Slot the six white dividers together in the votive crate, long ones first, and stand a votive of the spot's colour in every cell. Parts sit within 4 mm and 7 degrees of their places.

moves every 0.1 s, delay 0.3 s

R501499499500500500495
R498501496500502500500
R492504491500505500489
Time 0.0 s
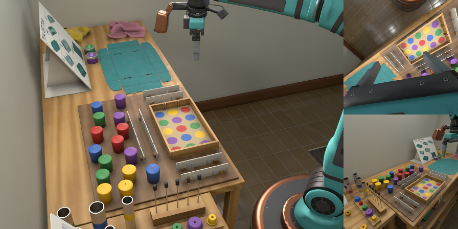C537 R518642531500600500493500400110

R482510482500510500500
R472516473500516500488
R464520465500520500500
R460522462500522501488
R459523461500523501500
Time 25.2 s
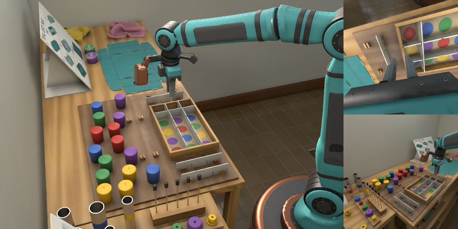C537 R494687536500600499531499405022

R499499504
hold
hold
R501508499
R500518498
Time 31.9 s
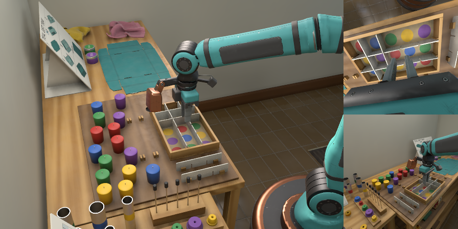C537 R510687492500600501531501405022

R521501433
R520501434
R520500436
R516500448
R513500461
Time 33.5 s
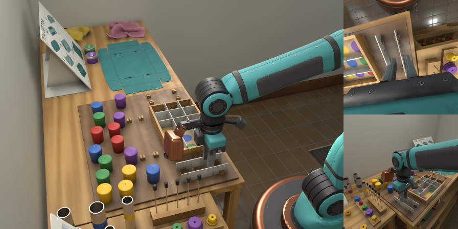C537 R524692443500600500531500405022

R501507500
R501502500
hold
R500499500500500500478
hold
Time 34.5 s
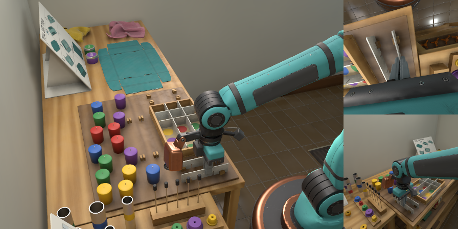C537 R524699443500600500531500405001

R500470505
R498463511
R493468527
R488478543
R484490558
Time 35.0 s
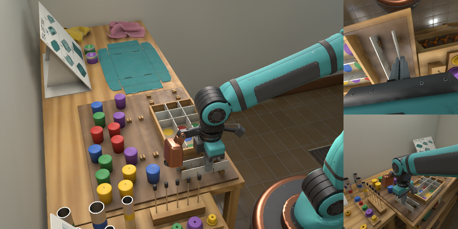C537 R524693443500600500531500405001

R483496564
R483499566
R484500563
R486500552
R490500539
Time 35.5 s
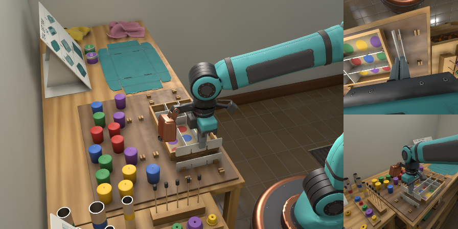C537 R518686463500600499531500405001

R495500523
hold
R500499503
hold
hold
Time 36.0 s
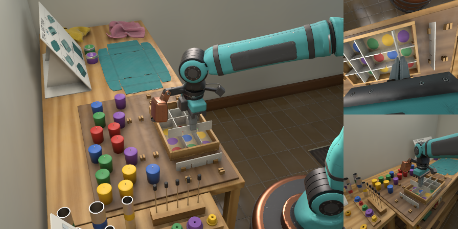C537 R513686481500600500531500405001

R500504500
R500509499
R500515499
R501517500
R501518500
R501518500
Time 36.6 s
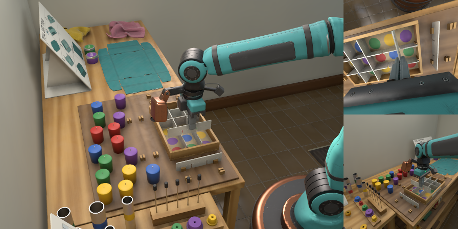C537 R513688481500600500531500405001

R501517500
R501515500
R501510500
hold
hold
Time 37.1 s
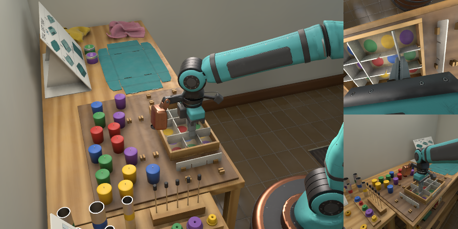C537 R513695481500600500531500405001

hold
R501500500500500500521
hold
hold
hold
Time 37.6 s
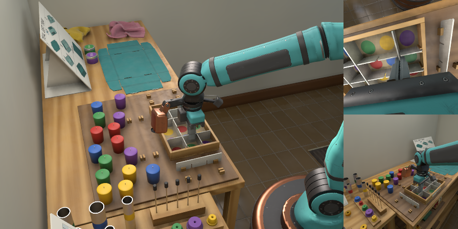C537 R513698481500600500531500405002

R501494500
R501487500
R501478497
R503471492
R506472480
R511478464
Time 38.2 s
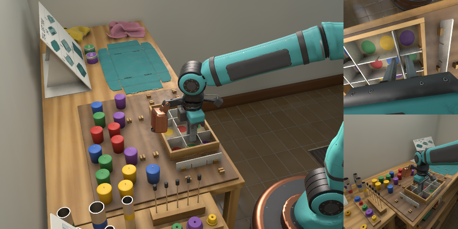C537 R513696481500600500531500405022

R515488450
R517496443
R516500447
R512500458
R508500473
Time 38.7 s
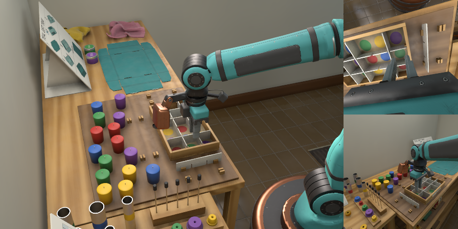C537 R516688471500600500531500405022

hold
R503500495
hold
hold
hold
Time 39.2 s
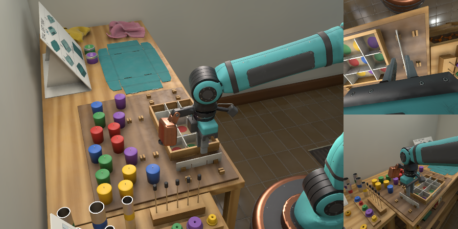C537 R520688455500600501531501405022

R500509500
R500518499
R500527499
R501528499
R501523500
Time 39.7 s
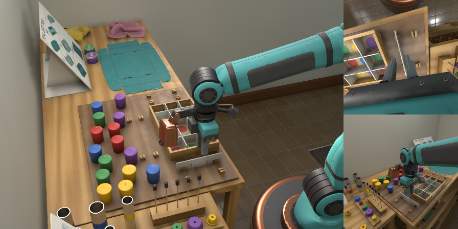C537 R520690455500600500531500405022

R501515500
hold
hold
hold
R501499500500500500478
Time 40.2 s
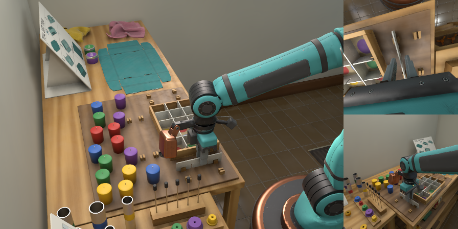C537 R520699455500600500531500405022

hold
hold
hold
R501498500
R501490500
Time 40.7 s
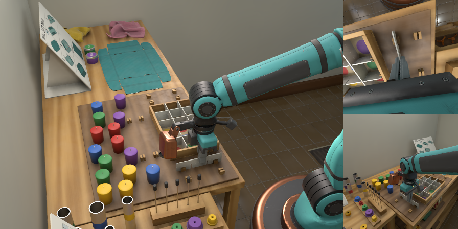C537 R520699455500600500531500405001

R501481501
R499469505
R498463512
R492468528
R488479544
R484490558
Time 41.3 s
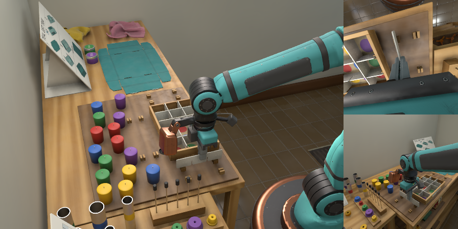C537 R520693455500600500531500405001

R482496564
R482499566
R483500563
R486500553
R490500539
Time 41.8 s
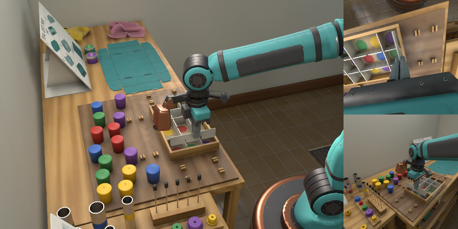C537 R515686472500600500531500405001

R495499523
hold
hold
hold
hold
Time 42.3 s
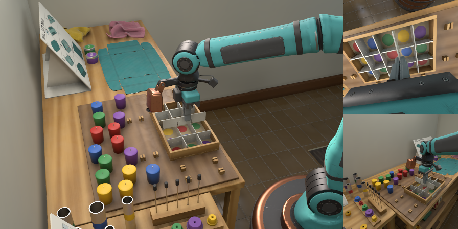C537 R509686493500600500531499405001

R500505499
R501510499
R501515500
R501517500
R501518500
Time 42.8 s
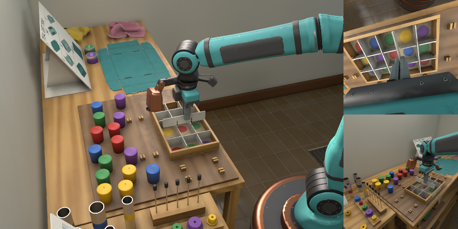C537 R509687493500600500531500405001

R500518500
R501517500
R501514500
R501509499
R501504499
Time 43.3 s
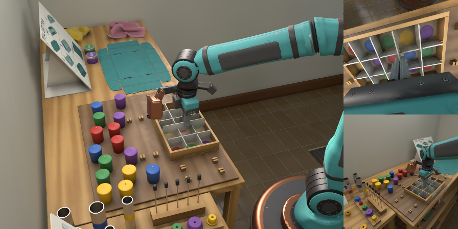C537 R509695493500600500531500405001

hold
hold
R501500500500500501521
hold
hold
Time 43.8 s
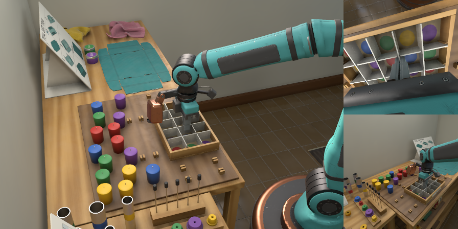C537 R509698493500600500531500405001

R501498500500500500500
R500494500
R500487500
R500476499
R499464498
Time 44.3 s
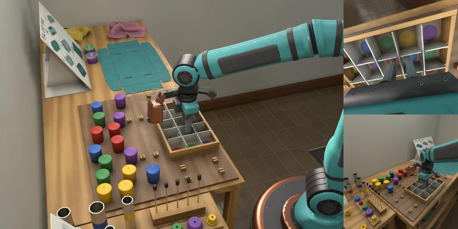C537 R509698493500600500531500405022

R491462493500496500504
R478468484500490500500
R464480475500484500505
R454490468500480500500
R450496465500478500504
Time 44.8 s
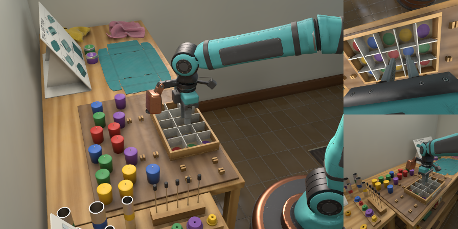C537 R508687492500600500532500405026

R449500464500477500500
R448500464499477500505
R448500464499478500500
R448500463499478500505
R448500463500478501500
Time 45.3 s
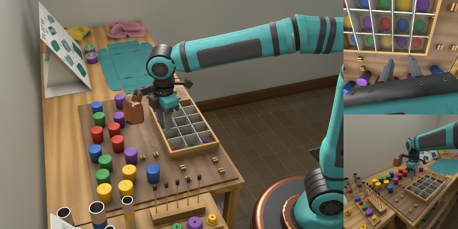C537 R486684478500600501561500421041

R448500463500477501505
R448500464500477501500
R448500464500477500505
R449500465500478500500
R455500468499480500500
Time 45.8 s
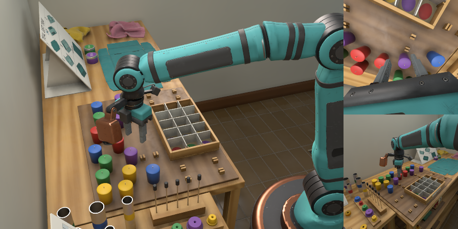C537 R466684464500600500582500442051

R465499475499485500500
R477499484499490500500
hold
R496499498500498501500
hold
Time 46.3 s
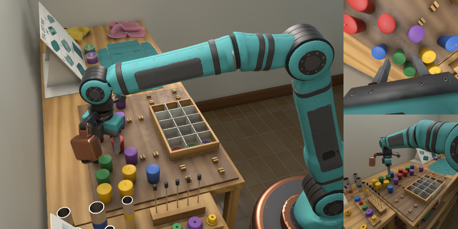C537 R447684451500600500595500468056

hold
hold
hold
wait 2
R501498501
hold
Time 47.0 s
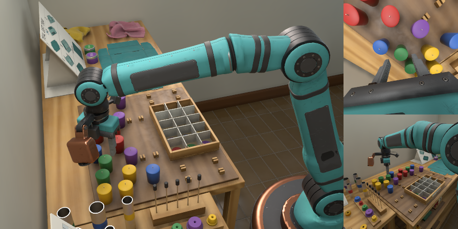C537 R445684449500600500596500471056

hold
R502507501
R502516500
R502524500
R502525500
R501520500
R501513500
hold
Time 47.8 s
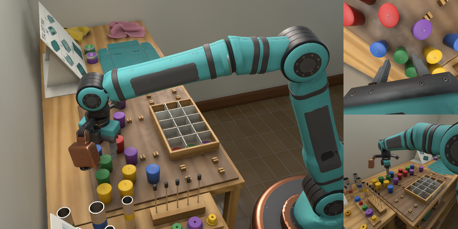C537 R445691449500600500596500470056

hold
R501499501
R501499501500500500483
hold
hold
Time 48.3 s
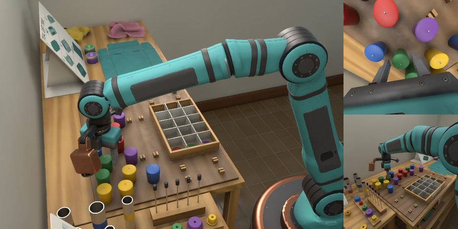C537 R445695449500600500596500470056

hold
R501497500
R501489500
R502478501
R504460503
R510449507
R523450517500501500500
